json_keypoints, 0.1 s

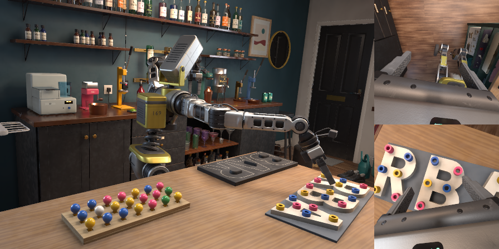R 308 -804 104, 42 -37 -83, -63 -77 3, 110. L 314 254 284, 0 0 -100, 0 -100 0, 110. Base. Camera -626 -1509 473, 45 87 -20, 89 -44 6
{"right": {"points": [258.1, -759.9, 203.7, 349.6, -754.1, 102.5, 267.2, -854.6, 105.9]}, "left": {"points": [313.5, 254.4, 404.1, 313.6, 189.3, 284.2, 313.5, 319.3, 284.1]}, "base": [0.0, 0.0, 0.000]}

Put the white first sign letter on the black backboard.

{"right": {"points": [243.6, -770.0, 201.2, 338.2, -771.2, 102.8, 247.7, -864.5, 102.8]}, "left": {"points": [313.5, 254.4, 404.1, 313.5, 189.4, 284.1, 313.5, 319.4, 284.1]}, "base": [-0.2, 0.0, 0.000]}
